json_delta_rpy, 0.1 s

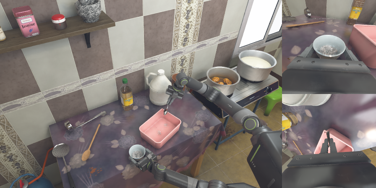R 524 -543 156, 35 3 -94, -91 27 -33, 6. L 762 -237 39, 55 -79 -27, -82 -57 0, 95. Camera 755 477 1165, -3 -75 -67, -100 7 -3

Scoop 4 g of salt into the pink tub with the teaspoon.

{"right": {"position": {"x": -0.5, "y": -6.4, "z": 4.0}, "rotation": {"roll": -0.9, "pitch": -0.1, "yaw": 0.9}}, "left": {"position": {"x": -0.1, "y": 0.6, "z": 1.0}, "grip": 0.79}}
